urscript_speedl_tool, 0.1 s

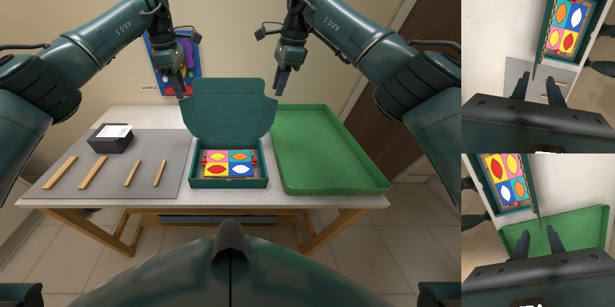R 149 225 505, -8 100 2, 0 -2 100, 35. L -158 234 503, 11 99 0, 0 0 -100, 35. Base. Head 0 46. Camera 499, 0 72 70, 100 0 0

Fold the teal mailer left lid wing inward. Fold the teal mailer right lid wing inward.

speedl(in_tool([-0.002, 0.018, 0.002, 0.00, 0.00, 0.00]), a=5) # right
rq_move(175) # right
speedl(in_tool([-0.003, -0.024, 0.002, 0.00, 0.00, 0.00]), a=5) # left
rq_move(174) # left
set_base([0.000, 0.000, 0.00])
set_head([0.00, 0.00])
